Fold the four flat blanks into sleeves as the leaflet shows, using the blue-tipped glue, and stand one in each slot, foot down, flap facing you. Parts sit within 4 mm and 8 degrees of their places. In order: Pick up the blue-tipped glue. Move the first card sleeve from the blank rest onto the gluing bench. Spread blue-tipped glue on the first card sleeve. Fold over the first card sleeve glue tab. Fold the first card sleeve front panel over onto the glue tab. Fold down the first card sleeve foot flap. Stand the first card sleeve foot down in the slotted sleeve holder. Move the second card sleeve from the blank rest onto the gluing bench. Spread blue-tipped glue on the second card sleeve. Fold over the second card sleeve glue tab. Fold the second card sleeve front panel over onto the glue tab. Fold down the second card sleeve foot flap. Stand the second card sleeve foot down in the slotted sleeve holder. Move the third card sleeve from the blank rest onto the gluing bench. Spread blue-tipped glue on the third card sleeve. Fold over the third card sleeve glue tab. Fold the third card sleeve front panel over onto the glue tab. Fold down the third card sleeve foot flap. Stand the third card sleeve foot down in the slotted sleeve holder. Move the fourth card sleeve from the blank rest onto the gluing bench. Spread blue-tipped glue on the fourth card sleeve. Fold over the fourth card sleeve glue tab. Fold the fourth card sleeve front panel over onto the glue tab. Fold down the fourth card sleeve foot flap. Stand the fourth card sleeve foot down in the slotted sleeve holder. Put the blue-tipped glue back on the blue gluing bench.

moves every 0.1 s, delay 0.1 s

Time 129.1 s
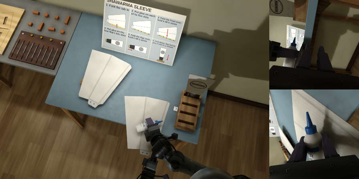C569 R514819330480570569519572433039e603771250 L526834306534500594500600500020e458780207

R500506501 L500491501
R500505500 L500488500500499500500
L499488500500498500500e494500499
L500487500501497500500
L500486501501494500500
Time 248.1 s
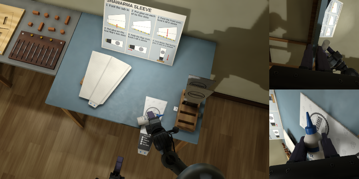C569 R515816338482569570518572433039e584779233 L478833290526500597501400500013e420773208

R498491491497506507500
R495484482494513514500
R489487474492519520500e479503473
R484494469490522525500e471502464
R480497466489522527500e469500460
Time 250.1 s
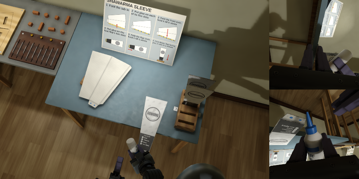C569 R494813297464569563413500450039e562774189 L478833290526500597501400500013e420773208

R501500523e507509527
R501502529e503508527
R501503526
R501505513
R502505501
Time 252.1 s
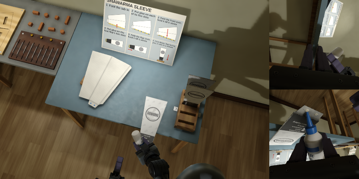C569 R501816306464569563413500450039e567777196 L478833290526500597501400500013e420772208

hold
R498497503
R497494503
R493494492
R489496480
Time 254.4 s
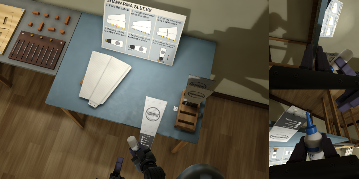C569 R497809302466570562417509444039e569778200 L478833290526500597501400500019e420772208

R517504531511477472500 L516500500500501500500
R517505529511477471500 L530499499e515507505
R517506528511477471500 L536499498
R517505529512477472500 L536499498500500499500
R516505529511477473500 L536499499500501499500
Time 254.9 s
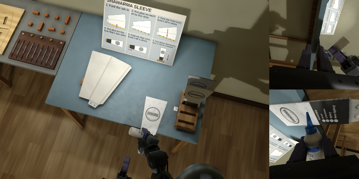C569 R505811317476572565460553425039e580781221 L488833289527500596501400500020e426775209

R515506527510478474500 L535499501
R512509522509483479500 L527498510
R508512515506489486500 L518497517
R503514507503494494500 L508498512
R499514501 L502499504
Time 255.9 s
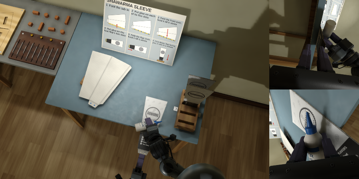C569 R513820331483569570516573433039e591778236 L505829294528500596500400500020e434778212

L501491504
L502492506
L502494508
L503496509
L503498511e502500510
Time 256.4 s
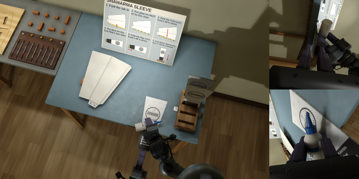C569 R513820331483569570516573433039e591778237 L506825297528500596500400500020e433778213

L503499511
L503499511
L502500506
hold
hold
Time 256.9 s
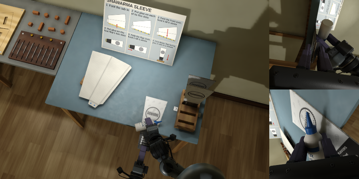C569 R512820331483569570516573433039e591778236 L507825302528500596500400500020e434778217

hold
hold
L500501499
L500501498
hold
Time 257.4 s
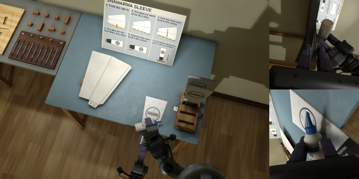C569 R512820331483569571516573433039e591778236 L507825302528500596500400500020e434778217

hold
hold
L500500500500500500480
hold
hold
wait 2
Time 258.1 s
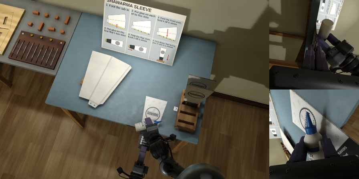C569 R512820331483569571516573433039e591778236 L507825302528500596500400500005e434778217

hold
R501498499
R501488499
R503478502
R506474507502501500500
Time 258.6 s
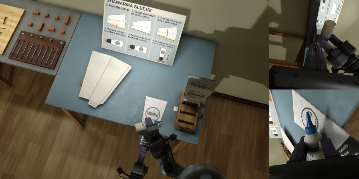C569 R513815331483569570517572433039e592777238 L507825301528500596500400500004e434778217

R515471512506503499500e509497507
R526467516509504499500e516495508
R534466515509505499500
R540468512509506498500
R543471508509506498500
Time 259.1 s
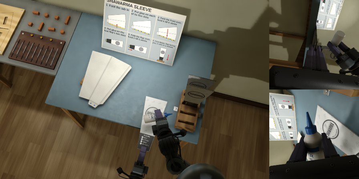C569 R528797338490559580513581443039e602774242 L507825301528500596500400500004e434778217

R545474503508506497500
R548479498507507497500
R550484495506507497500
R550490492504507497500
R550494490503507496500
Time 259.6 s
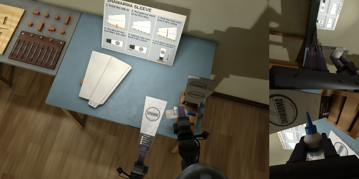C569 R555787337503549587512587451039e618768238 L507825301528500596500400500004e434778217

R550498488502507496500
R550501487501506496500
R550503485500506496500
R550506483499506496500
R548508482498505496500
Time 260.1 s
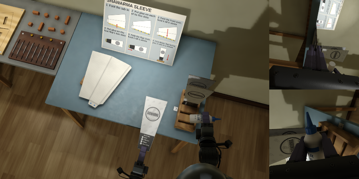C569 R580787330516547587512586451039e632761230 L507825301528500596500400500004e434778217

R547509481498505496500
R546509480497504497500e532464487
R546508478495504497500e533458490
R547507477494504496500e530455491
R546506477494503496500
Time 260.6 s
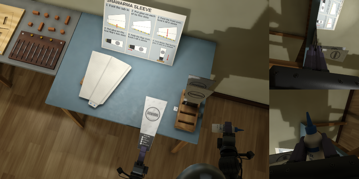C569 R606792318526551582514582445039e650743222 L507825301528500596500400500004e434778217

R535504482496502497500
R516501492
R502500499499501500500
hold
hold
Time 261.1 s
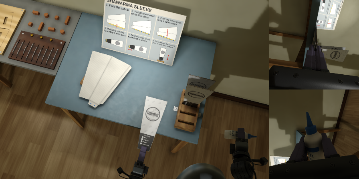C569 R617793312530554579515579440039e658727220 L507825302528500596500400500004e434778217

hold
hold
R501500500 L501499501
hold
hold
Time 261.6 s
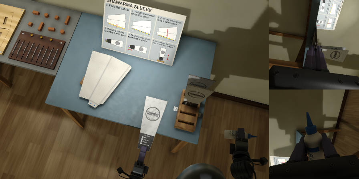C569 R618793312530554579515579440039e658727220 L508825302528500596500400500004e434778217

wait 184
L500500500500500500540
L500500500500500500540
L500500500500500500540
L500500500500500500540
L500500500500500500540
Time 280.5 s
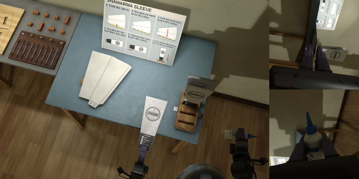C569 R618793312530554579515579440039e658727220 L508825302528500596500400500026e434778217

L500500500500500500534
hold
hold
L497499493499502500500
L491498481498505501500
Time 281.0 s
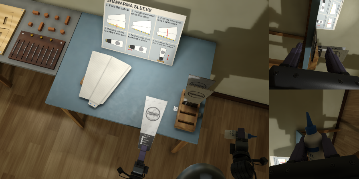C569 R618793312530554579515579440039e658727220 L508825301528500596500400500060e434778217

L484497481496511504500
L482495493493519507500
L481492506492525508500
L481492510491527508500
L485494508491527509500
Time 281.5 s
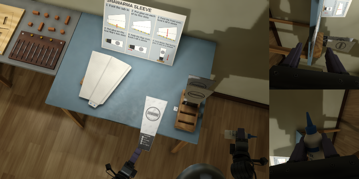C569 R617793312530554579515579440039e658726220 L499822297556515582512401510060e409766222

L489495508492527508500
L493495511493528507500
L496496513494529507500
L500497516496530506500e497474540
L505497517496530505500e508480546
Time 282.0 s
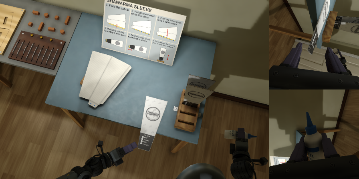C569 R618793312530554579515579440039e658727220 L495820303587534537533406509060e391742243

L508497519497530504500
L510498520498531504500
L511498520498531504500
L510497521498530503500
L507497517499523503500
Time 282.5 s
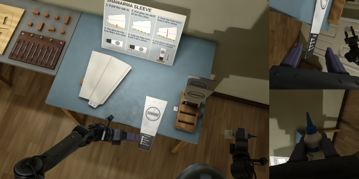C569 R618793312530554579515579440039e658727220 L499819313590541484540409492060e408735272

L504497510500511502500
hold
hold
hold
hold
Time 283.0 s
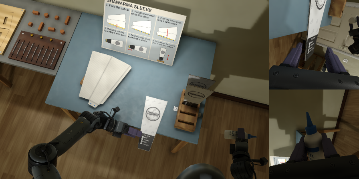C569 R618793312530554579515579440039e658727220 L500818315587542475541409488060e414733278

hold
L500500501
hold
hold
L500499501
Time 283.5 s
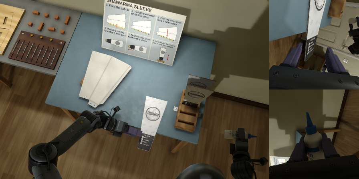C569 R618793312530554579515579440039e658727220 L500818316587542475540409488060e414733278

hold
L502500500499500499500
L510503497498500493500
L518506494496500488500
L519507493496500489500
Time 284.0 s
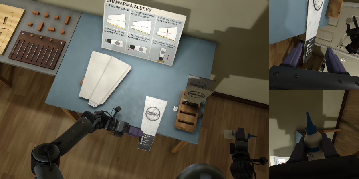C569 R617793312530554579515579440039e658727220 L503819315590535474534406490060e416735278

L515504495498500492500
L508502498
L502501500500500499500
hold
hold
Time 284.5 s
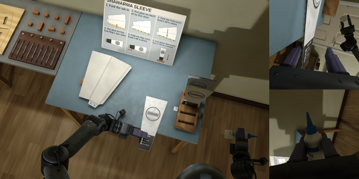C569 R618793312530554579515579440039e658727220 L508820313593526473525403493060e422742277

hold
hold
L499500499
hold
L499500499
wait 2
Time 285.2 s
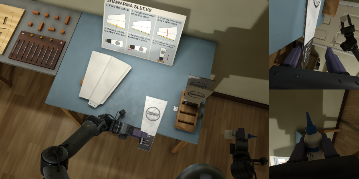C569 R618793312530554579515579440039e658726220 L508820313593526473525403493060e422742276

L500500500500500500460
L500500500500500500460
L500500500500500500460
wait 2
L500500500500500500460
L500500500500500500464
hold
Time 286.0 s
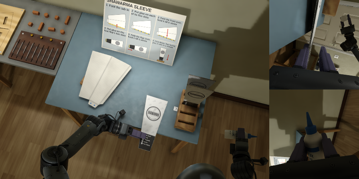C569 R618793312530554579515579440039e658727220 L508820313593526473525403493020e422742276

hold
hold
hold
hold
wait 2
L501494504511498499500
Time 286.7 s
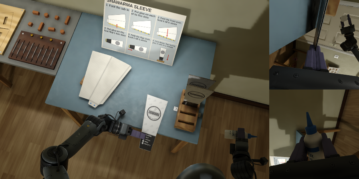C569 R618793312530554579515579440039e658727220 L508820313593526473525403493002e422742276

L501486508522496498500
L500483510525495498500
L501483510525495498500
L502483509525495498500
L502482509526495497500
